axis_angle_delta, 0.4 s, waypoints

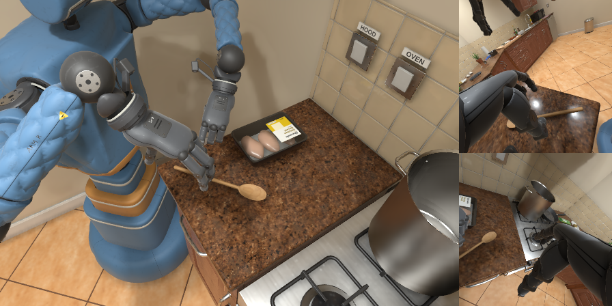R 468 -340 311, 0 0 -100, 100 0 0, 96, tips 17 -13 122, 29 106 123, 6 107 125, -18 107 121. L 451 -121 145, -19 -12 -97, -14 99 -10, 39, tips 17 -8 116, 27 -84 117, 6 -44 75, -13 -40 67. Camera 641 -666 774, -14 62 -77, 97 23 0

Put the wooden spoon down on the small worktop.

done
